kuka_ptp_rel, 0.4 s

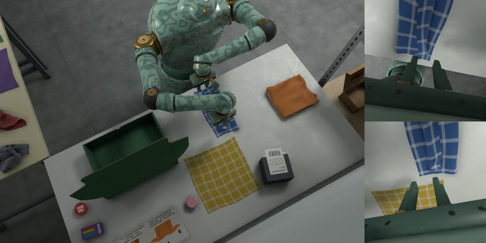R joints 123 22 -89 81 -120 120 20, 603 -97 914, 2 -1 -100, 0 100 -1, 31. L joints 140 -2 -97 99 147 -94 125, 404 -84 913, 0 0 -100, 0 -100 0, 31. Torso joints 136. Base. Camera 1005 -433 2210, -35 13 -93, 46 89 -5

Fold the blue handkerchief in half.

R: PTP_REL {A1 -2.20, A2 -4.59, A3 -0.44, A4 -2.95, A5 -1.07, A6 -1.79, A7 2.55}
L: PTP_REL {A1 -1.64, A2 4.46, A3 -1.27, A4 7.70, A5 -4.83, A6 3.78, A7 1.27}
